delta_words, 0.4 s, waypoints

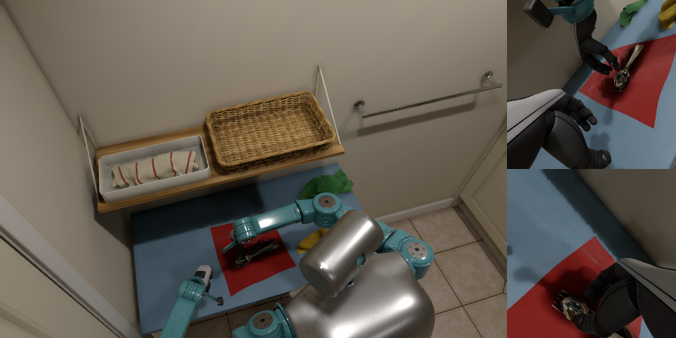R -93 1319 629, 13 94 -31, -36 34 87, 28, tips 15 25 124, 21 68 125, 4 69 125. L -205 1303 500, 0 100 0, -3 0 -100, 44, tips 15 -17 124, 21 -77 126, 4 -76 125. Base. Camera 1386, -3 79 61, 100 3 0

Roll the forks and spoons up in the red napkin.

R right 21 up 11 away 1 tipaway 3 ccw 9 tipleft 2 open 7t500495500i500504500m500504500 L right 1 cw 1 close 1t500500500i500500500m500500500 B500500500
